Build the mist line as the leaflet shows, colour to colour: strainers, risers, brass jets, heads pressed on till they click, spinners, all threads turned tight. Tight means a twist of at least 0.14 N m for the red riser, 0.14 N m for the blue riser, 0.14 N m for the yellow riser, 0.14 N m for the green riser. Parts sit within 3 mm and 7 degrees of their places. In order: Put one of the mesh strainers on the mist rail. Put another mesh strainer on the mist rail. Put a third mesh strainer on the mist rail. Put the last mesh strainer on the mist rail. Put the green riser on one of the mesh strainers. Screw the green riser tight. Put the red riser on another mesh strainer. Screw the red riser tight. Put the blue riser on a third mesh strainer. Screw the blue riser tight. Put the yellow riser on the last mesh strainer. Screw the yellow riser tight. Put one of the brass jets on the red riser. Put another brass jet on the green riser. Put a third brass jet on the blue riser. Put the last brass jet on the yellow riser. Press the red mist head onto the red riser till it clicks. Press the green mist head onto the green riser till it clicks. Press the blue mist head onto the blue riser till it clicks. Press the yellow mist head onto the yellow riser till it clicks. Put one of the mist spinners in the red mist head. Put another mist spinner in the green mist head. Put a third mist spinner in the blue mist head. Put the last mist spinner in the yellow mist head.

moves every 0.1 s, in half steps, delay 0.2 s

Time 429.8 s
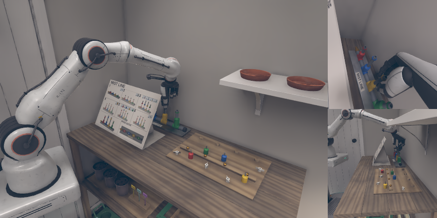C524 R506627531499600499499501600022t521544676i534588678m509588678r486557594l470556585e437535432

hold
hold
hold
R498498500
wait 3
Rt501504500i500498500m500496500
R498498498500504500500t501505500i500496500m500495500
R498498498500506500500m500495500
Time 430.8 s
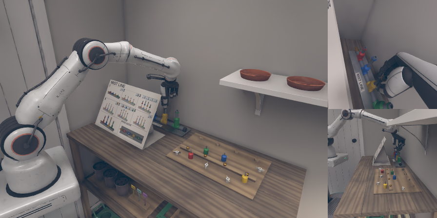C524 R506627531499600499499501600022t521544676i534588678m509588678r486557594l470556585e437535432

R498496498500504498500t500504500i500496500m500495500
R498496498500504498500t500504500i500496500m500495500
R498496498500504500500t500504500i500496500m500495500
R498498498502504500500t500499500i500496500m500500499
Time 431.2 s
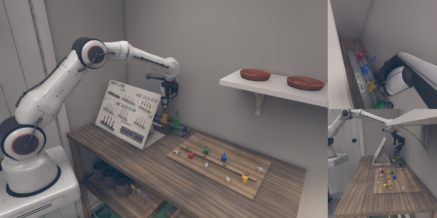C524 R506627531500600499503501600011t522550677i534583678m509581678r486557594l470556585e436534431

R498500498502504500500i500496500
R498498498500506500500i500496500
Rt500502500i500501500m500499500
R498498498500504500500t501514496i499495498m499493498r500500498l500500498
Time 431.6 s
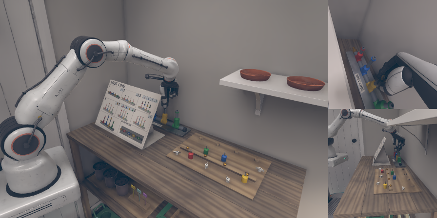C524 R506627531499600500506500600009t521549677i534578678m509581678r486557594l470556585e435533431

R500498498500508500500t502524492i498491496m499489495r500500496l500500496
R498498498500526500500t502524491i497489496m499488494r500500496l501500496
R498496500500546498500t503525490r500500496l501501496
R498496500500552498500t503528489i497488495m499487494r500500496l501501496
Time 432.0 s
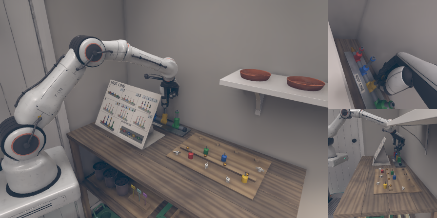C524 R506627531499600500510500599005t521552676i534577677m509580678r486557592l470556583e435533431

R498496500500550498500t504531488i497486494m499486493r500501496
R500496500500546498500t504532487m499485492r500501496l500501497
R500496500498542498500i497486494m499484492r500501496l500501497
R500496500498538498500r499501496l500501497
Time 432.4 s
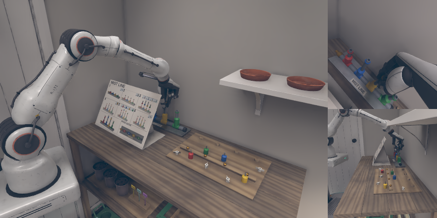C524 R506627531499600500548500588003t521553676i533576677m508579677r486557586l470557577e427526429

R500496500498538498500r499501497l500501497
R500496500498538498500
R500496500498540500500r500502498l500501498
R500496500500546500500
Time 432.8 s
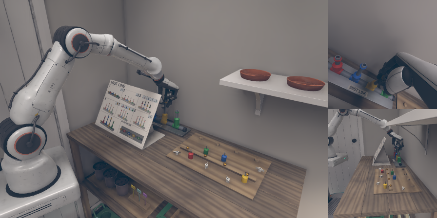C524 R505627532499600500572500570003t521553676i533576677m508579677r486558581l469559573e423525431

R500498498498552498500
R500496498498558498500r499502499
R500496498498558498500
R500496498498536498500
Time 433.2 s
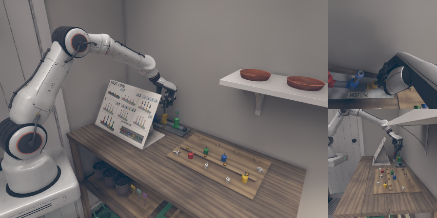C524 R505627532499600501592500540002t519554676i533575677m508579677r486560580l469560572e420527435

R500496498498514500500
Rt510532487i497489495m500483491
hold
Rt508524491i498492497m500487494
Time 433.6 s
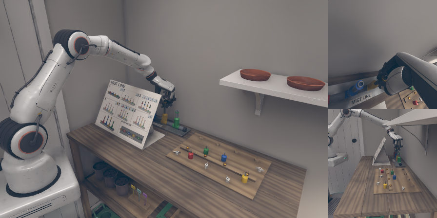C524 R505627532500600500598500518002t517554675i533574676m508580677r485561579l469560572e420529438

R501496496500498500500t502508498i499497499m500495498
R503496497500496502500t500499500i500501500m499500500
R503496497498490508500t500499500m499501500
R503496497497482512500t500499500i500502500m500502500
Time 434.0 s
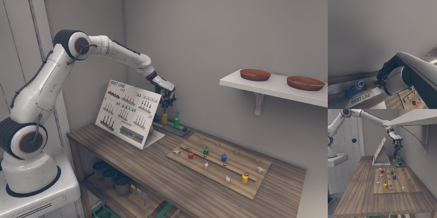C524 R506627532500600500598500520004t517552676i534575677m508581678r485561579l469560572e420529438

R505496497497478512500t500499500i500502500m500502500
R505498497498480510500t501495500i500508500m500506500r500499502l500499502
R503512497498488508500t503488500i501516501m501511500
R498528498t504484500i500522501m501515500r500497508l501497507
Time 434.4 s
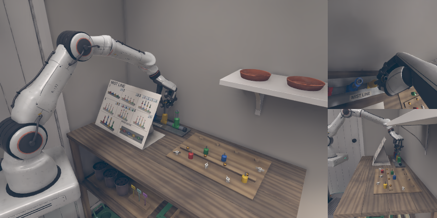C524 R506627532493600497594508532009t517550676i534577677m507583678r485561579l469560572e422530437

R497540497t503489500i500514501m501510500r500498505l501498504
R498540498i499505500r501496506l501498507
R500536498r501498505l501499506
R498532498l501499505
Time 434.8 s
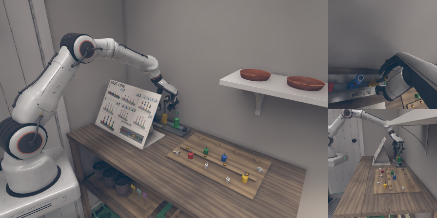C524 R506635532490599496593511535043t521535676i534598678m509598678r486557587l469556579e425532439

R499526496r500500503
R499522496r499501502l500500501
R500518498r499501502
R500516498
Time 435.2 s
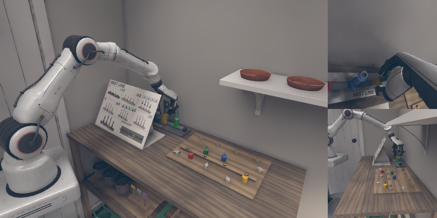C524 R506641532490599496593511535043t521534676i533598678m509598678r486556592l470555584e426534440

R498508498
Rl501500500
hold
R500498498
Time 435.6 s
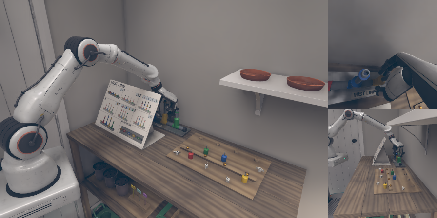C524 R506644532490599496593510535043t521534676i533598678m509598678r486557593l470555584e426535441

Rt500502500i500499500m500497500
Rt500504500i500496500m500495500
Rm500495500
Rt500503500i500496500m500495500
Rt500503500i500496500m500495500
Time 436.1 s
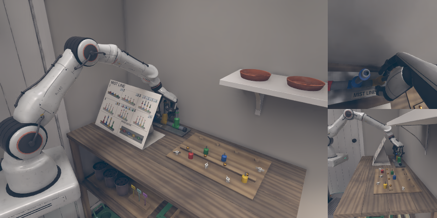C524 R506644532490599496593510535037t521537676i533595678m509594678r486557593l470555584e426535441

Ri500496500m500495500
Rt500503501i500496501m501500500
Rt500503500i500496500m500501499
Rt500504500i500495500
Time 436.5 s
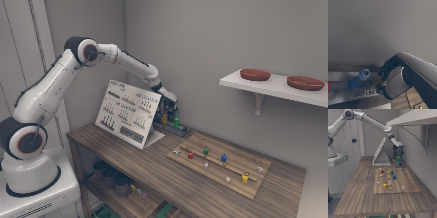C524 R506644532490599496593510535029t521540676i533591678m509591679r486557593l470555584e426535441

Rt500501500i500499500
Rt501508498i499495498m500495499r500500499l500500499
Rt502518495i499490497m500491497r500500496l501500496
R498498498500504500500t502525493i498486496m500488496
R501498496500520500500t502523493i498487496r500500496l501501496
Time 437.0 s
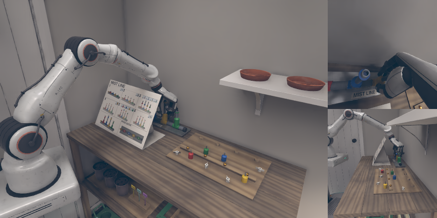C524 R506644532490599496593510535025t521543676i534589678m509591678r486557593l470555584e426535441

R501500496500536500500t502521493i498488496r500501496l501501496
R501500496500544500500t502516495i498491497m499492497r500501496
R501500496500548500500t505516495r500501496l500501497
R501498496498548500500t506519495i498491497m499491497r500501496l500501497
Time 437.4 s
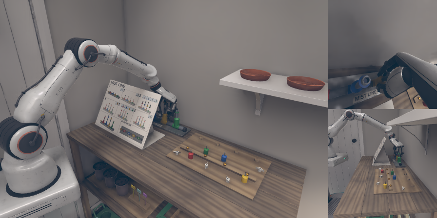C524 R506644532490599499599510513023t518544676i534587678m509590677r486557586l470557578e426537444

R501498496498542500500t507522494i498490497m500490496r500501496l500501497
R501498496498526500500t508524493i498489497m500488496l500501497
Rt509524493r499502498
Rl500501498
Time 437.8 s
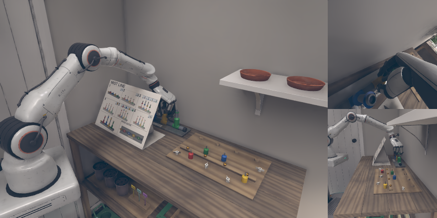C524 R506644532491600502598510485023t517544676i534586678m509590677r486558582l469558574e426541448

R499498496500500502500m499488495r499502499
hold
Rt510524492i497489496r500502499
Rt508518495i498492497m499491497r500501499
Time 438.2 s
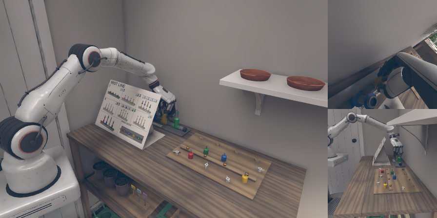C524 R506644532490600502598510484023t518544676i534586678m509590678r485560580l469559572e426542448

R499498496500498500500t502506499i499497499m500497499r500499500
R499498496500496500500t500499500i500501500m500501500
R501500496500496500500t500499500i500501500m500501500
R501500496500496502500t500499500i500502500m500502500
R498498498500496502500t500498500i500502500m500502500
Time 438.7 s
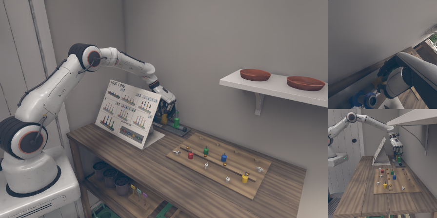C524 R506644532491600502598510486025t518542676i534587678m509591678r486560580l469559572e426542448

R498498498500492500500t501495500i500507500m500505500r500500502l500499502
R498498498500480498500t502492500i499512500m500506500r500499503l500499504
R500496498500466500500t503495500i499508500r500498508l501498504
R500496498502458500500r500499506l501498507
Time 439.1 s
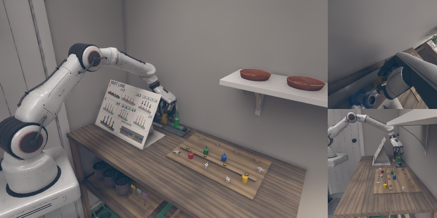C524 R506644532490599501599510489032t518539676i534591678m509594678r486560580l469559572e426541448

R500496498502456500500t501501500l501499505
R498496498502458500500i500499500r500500503l500500504
R498496498502464500500r500500503l501500502
R498496498502478500500t501500500r500500503l501500502
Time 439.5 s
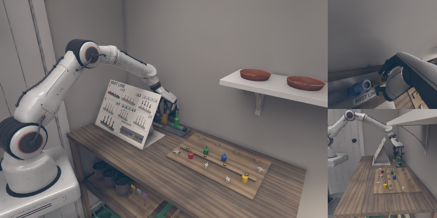C524 R506644532490599497597510522043t521535676i533599678m509598678r486558588l469556580e426536442

Rr500500503l501500502
Rl500500502
Rr500499502l500499502
Rt500502500i500497500m500497500
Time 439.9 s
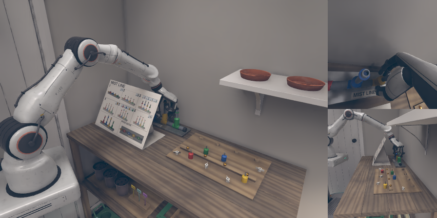C524 R506644532490599496593511535042t521535676i533598678m509598678r486558592l470556583e427535441

Rt500504500i500495500m500495500
Ri500495500m500495500l501500500
Rt500504500i500495500m500495500
Rt500503500i500495500m500495500
Rt500503500i500495500m500495500
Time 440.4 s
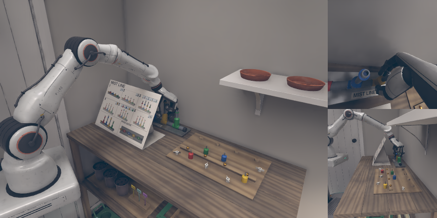C524 R506644532490599496593511535033t522539676i533593678m509593678r486557594l470555585e427535441

Rt500504500i500495500m499500500
Rt499500500i500499500m500499500
Rt500508498i499496499m500495498r500500498l500500498
Rt501516495i499492497m500491496r500500496l501500496
R501498496500504500500t502516495m499491496r500500496
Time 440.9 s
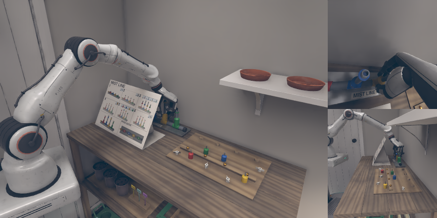C524 R506644532490599496593510535027t521541677i534588679m509591678r486557594l470555585e427535441

R501498496500520500500t501516496i499491497m499490497r500500496l501501496
R501496496500536500500r500500496l501501496
R501496496500546500500t502516496r500501496
R499498494498548500500t505519495m500488496r500501496l500501497
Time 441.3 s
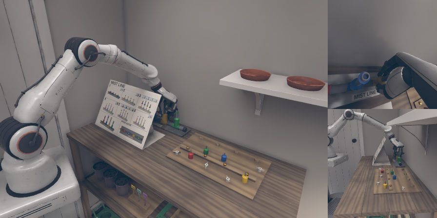C524 R506644532490599498597510522024t519542676i534586678m509590678r486557587l470556579e426536443

R499498494498546500500t507522494i498491497m499487495r500501496l500501497
R499498494498542500500t509524493i497490497m499485494r500501496l500501497
R499498496498526500500t511523493l500501497
Rt512523493r499502498
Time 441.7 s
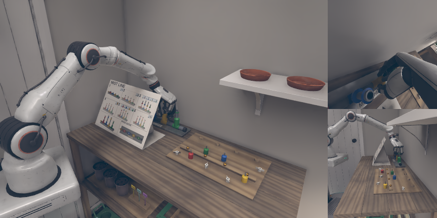C524 R506644532490600501599510492023t516543676i535585677m509589678r486558583l470557575e426540446

Rr499502498l500501499
hold
Rt511518496i498493498m499490496r500501499
R499498496500500502500t504506499i499497499m500496499r500500501
R499498496500498502500t500499500i500501500m500501500
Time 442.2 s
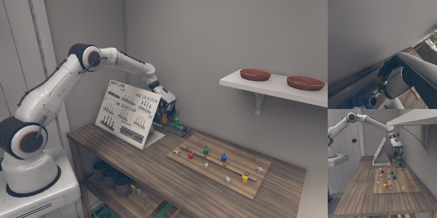C524 R506644532491600502598509485022t515544675i534585678m509589678r486560580l469559573e426542448

Rt500499500i500501500m500501500r500499500
R499498496500496500500t500499500i500502500m500502500
R498498498500494500500t500498500i500502500m500502500
R498498498500492500500t502495500i500507500m500506500r500500502l500499502
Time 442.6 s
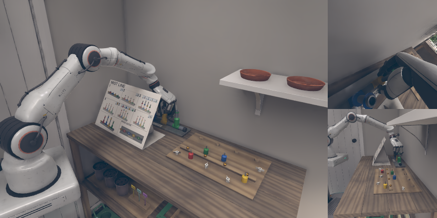C524 R506644532490600501599510487027t514541676i535587678m509591678r486559581l469559573e426541448

R498498498500480500500t504492501i499511500m500507500r500497504l501498505
R500496498500468500500t505496500i499508500r500498508l500499504
R500496498500460500500t504499500r500499505l501498507
R498496498502456500500m500500499r500499504
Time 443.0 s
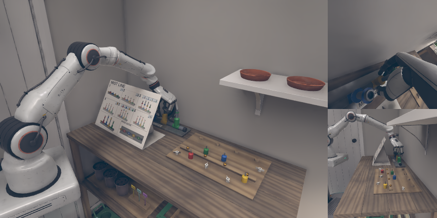C524 R506644532490600500600510498041t517535676i534597678m509597678r486557584l469557576e426540447

R498496498502458500500r500500503l501499505
R500496498502464500500r500500503
R500498498502478500500t501500500r500500503l500500502
Rr500500503
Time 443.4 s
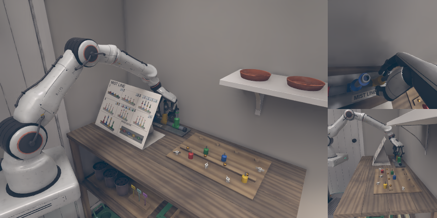C524 R506644532491599496594510532042t520535676i534598678m509598678r486556591l470556583e426535441

R498496498r500501502
hold
Rt500501500i500498500m500498500
Rt500504500i500496500m500496500
Ri500496500m500496500
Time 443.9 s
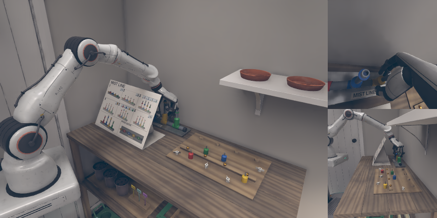C524 R506644532491599496593510535042t521535676i534598678m509598678r486557594l470556584e426535441

Rt500503500i500496500m500496500
Rt500503500i500496500m500496500
Ri500496500m500496500
Rt500503500i500495500m500496500
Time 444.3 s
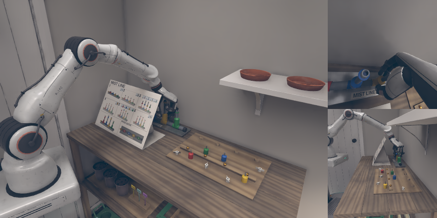C524 R506644532491599496593510535033t521539676i534594678m509593678r486557594l470556584e426535441

Rt500503500i500495500m500496500
Rt500499500i500498500m500501500
Rt501509498i499496499m500496498r500500499l501500499
Rt502521494i498491497m500490496r500500496l501501496
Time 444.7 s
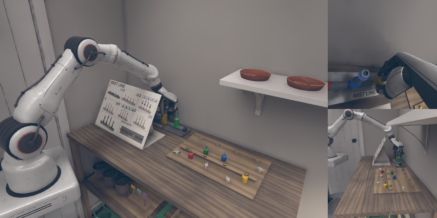C524 R506644532491599496593510535028t521540676i534588678m509590678r486557594l470556584e426535441

Rt502525492i498489496m499488495
R500498498500502500500t502523493i498489496r500500496l501501496
R500496498500518500500t503526492i498488496m499488495r499500496l501501497
R500496498500538500500t503527491i498488496m500487495r499500496l500501497
R499496496500546500500r500501496l500500497
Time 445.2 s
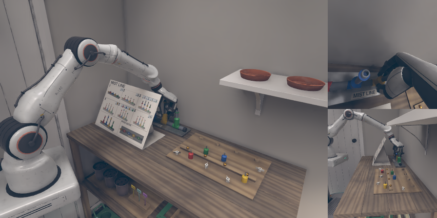C524 R506644532490599497595510530024t520543676i533587678m508589677r486557588l470557579e426535442

R499498496500546500500t507527491r500501496l500501497
R501498496498546500500
R499498494498542502500t511526492m499484494r500501497l500501497
R499496494498528502500
